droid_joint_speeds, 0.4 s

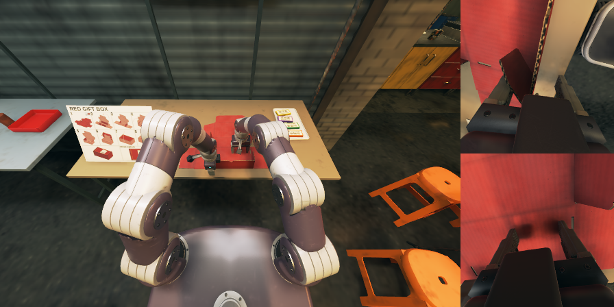R joints -15 49 22 59 -3 42 15, 587 -57 17, 15 1 -99, 3 -100 0, 74. L joints -15 23 32 96 -10 19 -65, 465 93 32, 20 0 -98, -98 -1 -20, 72. Torso joints 637. Base. Head 0 51. Camera 15 0 706, 62 0 -78, 0 -100 0

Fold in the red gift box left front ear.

[0.00, 0.00, 0.00, 0.00, 0.00, 0.00, 0.00, 0.21, -0.07, 0.34, -0.24, -0.35, 0.33, 0.58, -0.24, 0.88, 0.000, 0.000, 0.000, 0.000, 0.00, 0.00]
